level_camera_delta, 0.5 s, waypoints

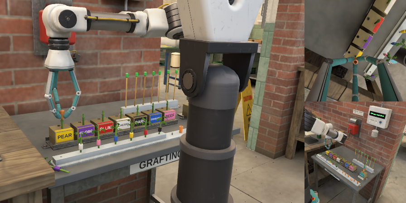R -270 298 873, 0 100 0, 60 0 -80, 7, tips 0 -10 199, 10 6 199, -8 4 199. Camera 401, 1 27 96, 100 -5 0

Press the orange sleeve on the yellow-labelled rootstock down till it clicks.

R501506499500500500493t500506498i492494497m507496497
